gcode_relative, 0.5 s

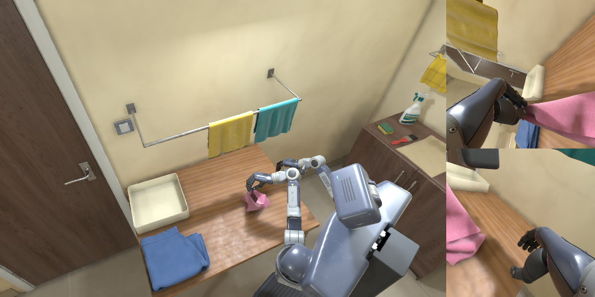R 480 -334 916, 19 22 -96, 97 9 21, 46, tips 15 16 124, 21 78 126, 4 77 125, -12 78 121, -28 81 110. L 501 -63 1011, 20 60 -78, -91 -18 -38, 1, tips 16 -37 125, 22 -52 126, 4 -53 126, -12 -47 122, -28 -49 109. Base. Camera 9 609 2159, 50 -48 -72, -69 -72 0

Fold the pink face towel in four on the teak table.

T1 G91 G1 X4.4 Y29.5 Z-5.8 A-2.0 B0.1 C0.4 S46.6
T2 G91 G1 X-3.0 Y50.3 Z-52.6 A-4.6 B-0.1 C-4.8 S0.0
